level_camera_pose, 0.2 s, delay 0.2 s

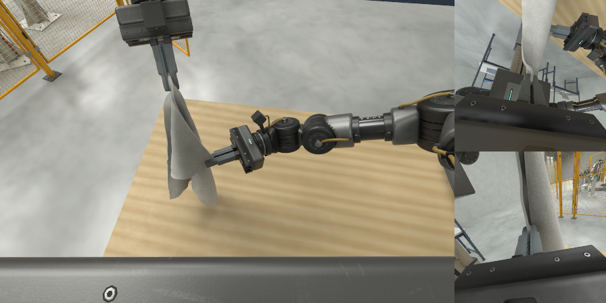R -43 473 269, -94 3 -35, -35 -1 94, 3. L -99 269 309, 18 71 -68, 97 0 26, 3. Base. Head 0 58. Camera 821, 0 85 53, 100 0 0
R489618317406503465465499594003 L475567327518571432597500526003 B500500500 E500500

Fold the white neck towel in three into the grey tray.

R489618317406503465465499594000 L475567327518571432597500526000
